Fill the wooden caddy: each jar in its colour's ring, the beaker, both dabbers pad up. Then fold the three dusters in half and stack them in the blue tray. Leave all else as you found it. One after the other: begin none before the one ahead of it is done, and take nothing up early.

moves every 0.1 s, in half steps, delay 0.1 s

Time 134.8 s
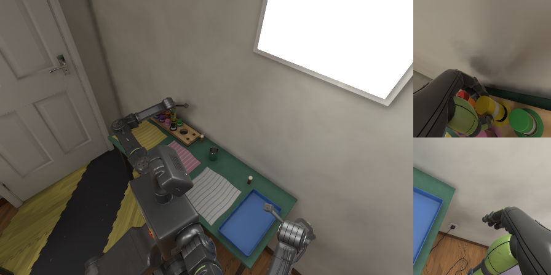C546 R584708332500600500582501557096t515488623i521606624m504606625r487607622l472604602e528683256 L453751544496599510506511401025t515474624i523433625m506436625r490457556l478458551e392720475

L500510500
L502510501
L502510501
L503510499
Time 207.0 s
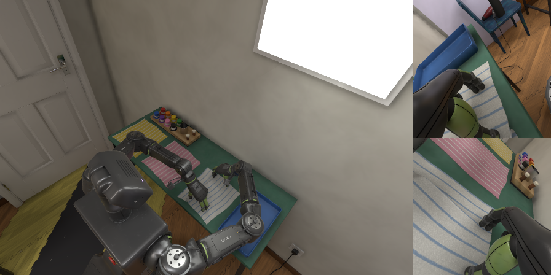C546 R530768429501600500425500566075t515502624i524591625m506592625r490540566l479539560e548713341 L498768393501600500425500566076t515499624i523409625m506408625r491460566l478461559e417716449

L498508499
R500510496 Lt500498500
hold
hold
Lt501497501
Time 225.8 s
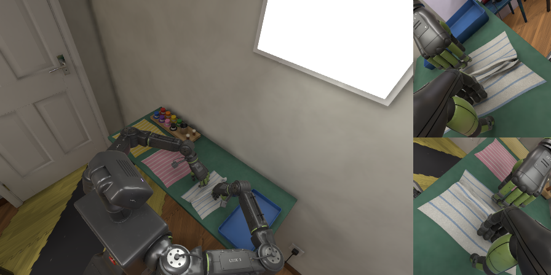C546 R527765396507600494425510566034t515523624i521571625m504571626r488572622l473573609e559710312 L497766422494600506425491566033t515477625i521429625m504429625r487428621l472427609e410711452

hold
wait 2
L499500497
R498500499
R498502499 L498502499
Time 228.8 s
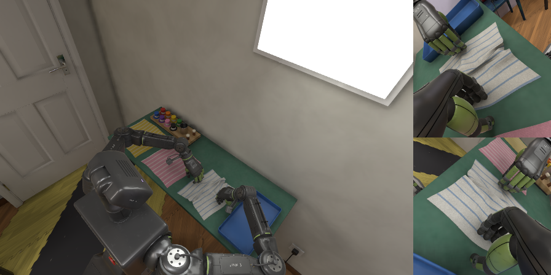C546 R532767391507600494425509566034t515523624i521573626m504571626r488572622l473573609e559711306 L490767429494600506425492566031t515477625i521433625m504429625r487428621l472427609e402712452

Ri500495499 L498498499
Li500498500
Ri500496499 L498500499
R501502498 L498502499i500497501m501501501
Ri499500500
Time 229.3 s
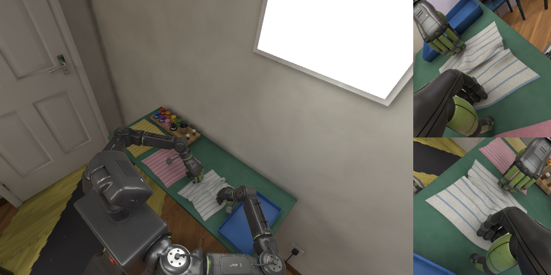C546 R532767391507600494425509566032t515523624i521568625m504571626r488572622l473573609e559711306 L490767429494600506425492566032t515477625i521432625m504428625r487428621l472427609e402712452

R499502497i500502500 L497504501i500497501
R499504497i500503500 L495504502i500497500
L491504505i500496500m500501500
L488506508
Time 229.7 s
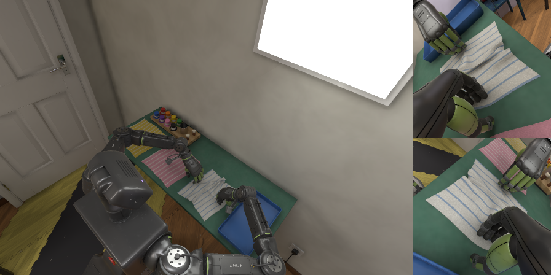C546 R532768391507600494425509566033t515523624i521570625m504571625r488572622l473573609e559711306 L489767430495600506425492566034t515477625i521429625m504427626r487428621l472427609e401712452

L485504509i500499500
Ri500501501m499500500 L485504511i500501500m500505499
Ri500502501 L487504510
L487504510m500506499
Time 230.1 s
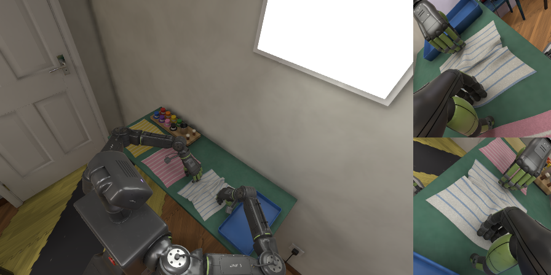C546 R532768391507600494425509566033t515523624i521570625m504571625r488572622l473573609e559711306 L487767431495600506425492566034t515477625i521426626m504429625r487428621l472427609e399712452

L487504510i500504500m500502500
L487504510m500499500
Rm501500500 L488506508i500507499m500498500
L491506507i500508499m500498500
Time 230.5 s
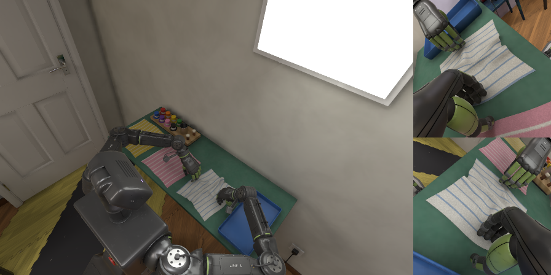C546 R532767391507600494425509566033t515523624i521570625m504571625r488572622l473573609e559711306 L485767433495600506425492566035t515477625i521425626m504430625r487428621l472427609e397712452

Ri501503501m501499500 Li499509499
Li499509499
hold
L495504502i500507499
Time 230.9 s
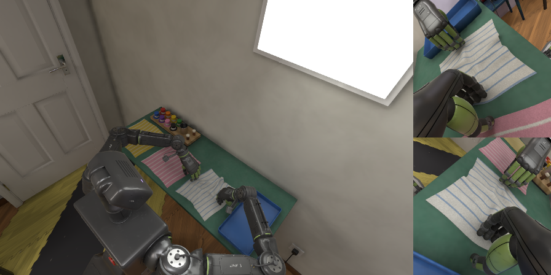C546 R533767391507600494426509566033t515523624i521570626m504571625r488572622l473573609e559711306 L485767433495600506425492566033t515477625i521429626m504429625r487428621l472427609e397712452

Ri500503500
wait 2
R498502499m499501500 Li500504499
R498500499i500503501 L496500500
R498492499 L496492500i500503499
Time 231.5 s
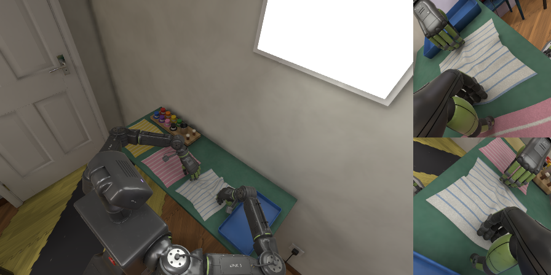C546 R533768391507600494426509566033t515523624i521571625m504571625r488572622l473573609e559711306 L485767433494600506425492566032t515477625i521431625m504429625r487428621l472427609e397712452

R498480499 L498480499i500501500
R496468498 L499466497i500497501
R497462501i500498499 L501460498i500496501
R503460508 L512462503i500496500
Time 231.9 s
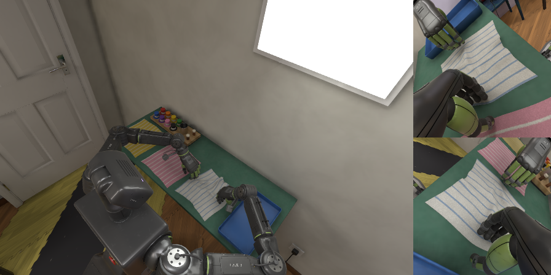C546 R533762391507600494426509566035t515523624i521573626m504571625r488572622l473573609e560708306 L485762434494600506425491566032t515477625i521431625m504429625r487428621l472427609e397709453

R510464517 L525468508i500498500
R517478531 L535482515
R519492538 L540494519
R520498539 L542498520
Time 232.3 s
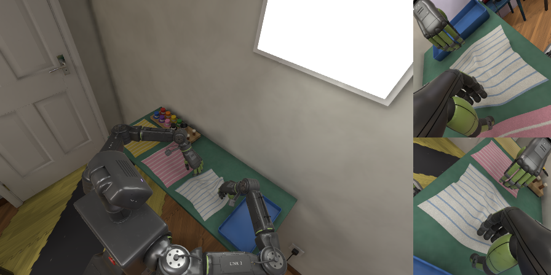C546 R535757396507600494426509566034t515523624i521571625m504571625r488572622l473573609e560707312 L491758436494600506425491566033t515477625i521429625m504429625r487428621l472427609e404708453

R521498537 L542496518
R521498537 L541496517
R519498536 L539498516
R515496530e492494534 L532498516e536492496
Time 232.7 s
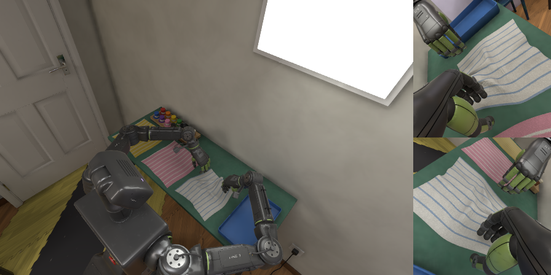C546 R540758405507600494426509566034t515523624i521571625m504571625r488572622l473573609e558708320 L500758440494600506425491566033t515477625i521429625m504429625r487428621l472427609e413709452

R513496525e494492530 L525498513
R510498517 L518498508
R504500510 L514498504
R502498505
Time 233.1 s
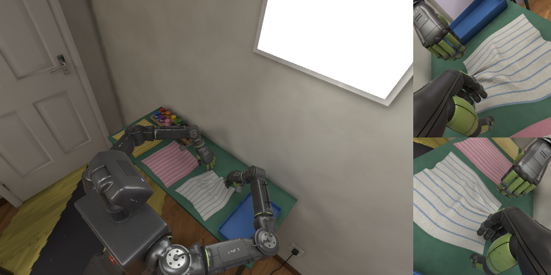C546 R543757410507600493425510566034t515523624i521571625m504571625r488572622l473573609e557707325 L506758443494600506425491566033t515477625i521429625m504429625r487428621l472427609e419708451

hold
hold
R498506499 L500508500
R501516498 L502518501
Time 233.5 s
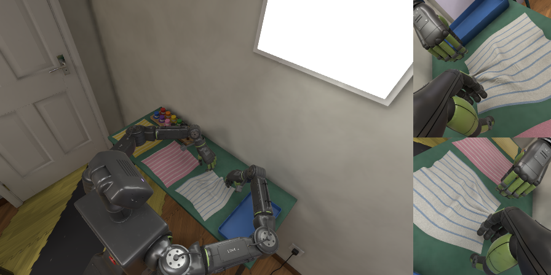C546 R543757411507600494425510566034t515523624i521571625m504571625r488572622l473573609e557707325 L506758443494600506425491566033t515477625i521429625m504429625r487428621l472427609e419708451

R503524499 L502524501
R504526502 L502522501
R502522501 L502520501
R501518498 L502518501
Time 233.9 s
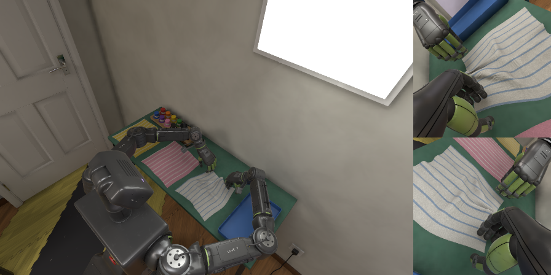C546 R544763411507600494425509566034t515523624i521571625m504571625r488572622l473573609e556710326 L507763444494600506425491566033t515477625i521429625m504429625r487428621l472427609e420710450

R501514498 L500514500
R500508500 L500510500
R500502500
hold
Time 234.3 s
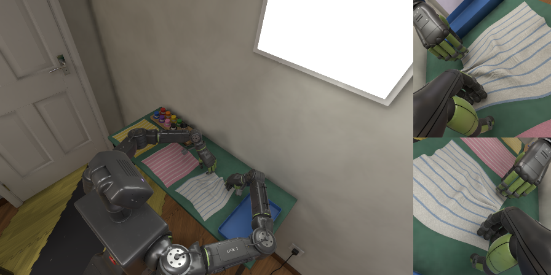C546 R545766411507600494425510566034t515523624i521571625m504571625r488572622l473573609e556711326 L507766444494600506425491566033t515477625i521429625m504429625r487428621l472427609e420712450

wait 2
R498500499 L498500499
R498504499 L498502499
R499504497 L498504499
R499504497 L498504499
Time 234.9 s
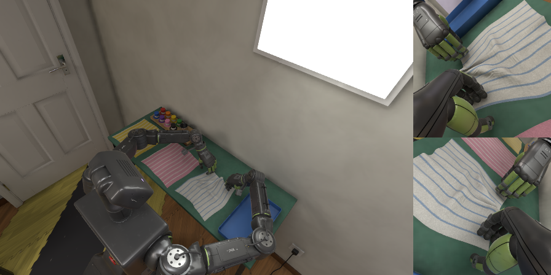C546 R545767411507600494425509566034t515523624i521571625m504571625r488572622l473573609e556711326 L507767444494600506425491566033t515477625i521429625m504429625r487428621l472427609e420712449

R499504497 L498504499
R498504499 L498504499
R499504497
Rm501500500 L496504498i500499500
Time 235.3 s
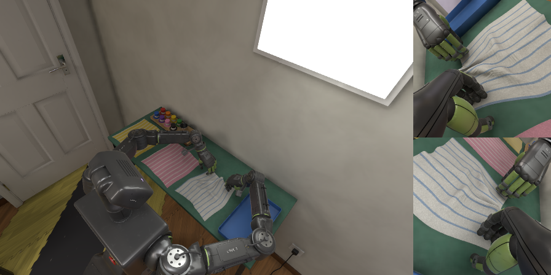C546 R545768411507600494425509566033t515523624i521571625m503571625r488572622l473573609e555712326 L507767444494600506425492566032t515477625i521430625m504429625r487428621l472427609e420713449

R502504496i500500501m501500501 L493506501
R502504494 L491504507
R505506493 L488504508
R505506493 L485506509
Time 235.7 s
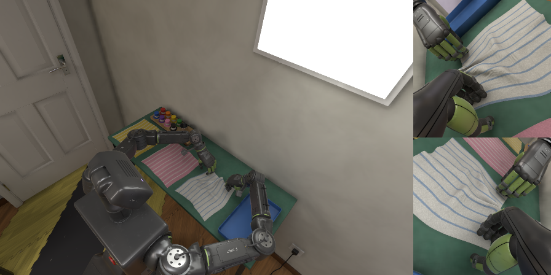C546 R545767411507600495425509566034t515523624i521571626m504572626r488572622l473573609e555712326 L507767445495600506425492566034t515477625i521427625m504429625r487428621l472427609e419713450

R506506492498500499500 L485506509i501503500
R506506492 L485506511i501506500
R506504492 L485506511i501508500
R508504492i499497499m500498499 L485506509i500510499
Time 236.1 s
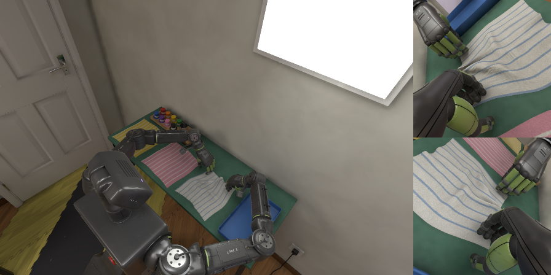C546 R545767410506600495425508566036t515523624i521574626m504572626r488572622l473573609e556712325 L505767446495600505425493566036t515477625i522422626m504429625r487428621l472427609e418713450

R508504492m500498499 L485506509i500511499
R508504492i500494498 L485504511i499512499
R506504492i500494499 L485504511i499510499
R506504492i500494499m500501500 L485504509i499508498
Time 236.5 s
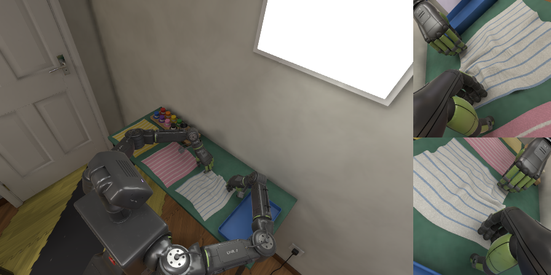C546 R547768409506600495425508566034t515523624i521572625m504570625r488572622l473573609e556712324 L503767448495600506425492566032t515477625i521431626m504429625r487428621l472427609e416713450

R506502492 L485504509
R506502492 L488502508i500504499
R505504493i500496500m499500501 L488502508i500499500
R505504493 L488504508i500495501
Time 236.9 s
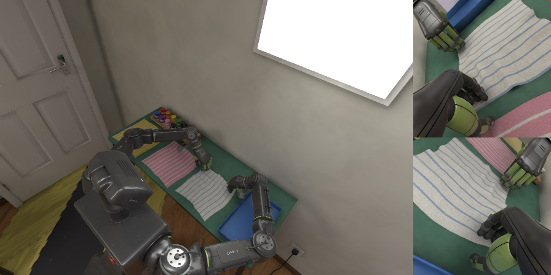C546 R547768409507600495425508566033t515523624i521569625m504573625r488572622l473573609e556712324 L501767450495600506425492566030t515477625i521436624m504427625r487428621l472427609e414713451

Rm499498500 L489504506i500494501m500502500
Ri500499500m500497500 Lm500503500
Ri500503500 L496504500m500504500
Rm500496500 Li500497501m500505500
